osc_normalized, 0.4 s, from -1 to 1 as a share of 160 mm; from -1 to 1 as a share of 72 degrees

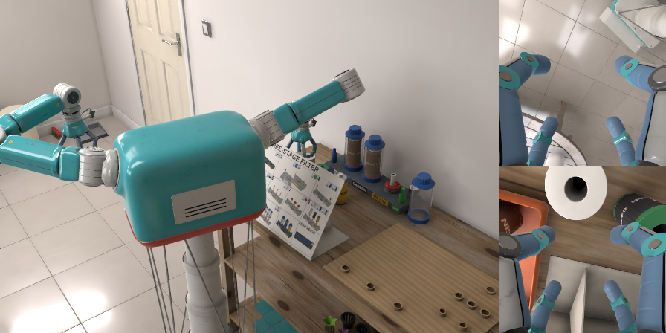R 300 -529 148, 1 -1 -100, -96 27 -1, 69, tips 0 -42 123, 41 0 123, 0 41 123, -41 0 123. L 355 294 346, 0 0 -100, -9 -100 0, 80, tips 0 46 123, 47 0 123, 0 -47 123, -46 0 123. Base. Camera -1408 338 1259, 80 -30 -52, -38 -92 -5

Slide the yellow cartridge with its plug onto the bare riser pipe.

[-0.507, -0.259, 0.021, 0.000, 0.000, 0.000, -0.11, 0.000, 0.000, 0.000, 0.000, 0.000, 0.000, 0.000, 0.000, 0.000, 0.000, 0.000, 0.000, 0.000, 0.000, 0.000, 0.000, 0.000, 0.000, -0.26, 0.000, 0.000, 0.000, 0.000, 0.000, 0.000, 0.000, 0.000, 0.000, 0.000, 0.000, 0.000, 0.000, 0.000, 0.000]
